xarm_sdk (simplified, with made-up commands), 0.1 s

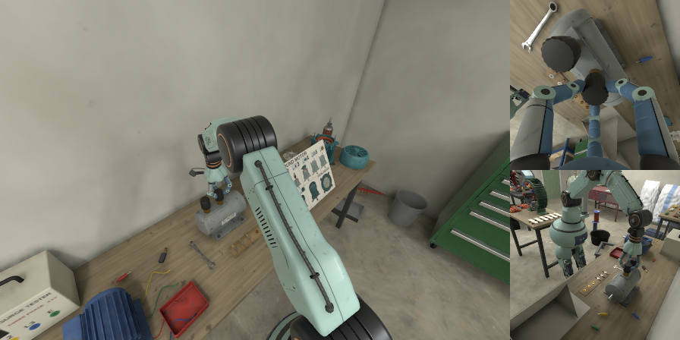R 598 -163 203, -1 0 -100, 39 -92 0, 34, tips 0 -25 146, 21 14 146, -22 12 146. Base. Camera 31 151 826, 57 -54 -62, -69 -73 0
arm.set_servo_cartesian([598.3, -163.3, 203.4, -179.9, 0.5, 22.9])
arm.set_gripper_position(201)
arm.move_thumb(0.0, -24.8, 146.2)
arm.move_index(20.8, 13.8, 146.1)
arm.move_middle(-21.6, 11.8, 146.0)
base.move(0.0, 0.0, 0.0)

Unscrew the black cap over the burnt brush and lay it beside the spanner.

arm.set_servo_cartesian([598.2, -163.4, 204.3, -179.9, 0.0, 51.4])
arm.set_gripper_position(110)
arm.move_thumb(0.0, 3.2, 131.2)
arm.move_index(-11.2, -8.2, 123.1)
arm.move_middle(11.4, -6.2, 124.0)
base.move(0.0, 0.1, 0.0)
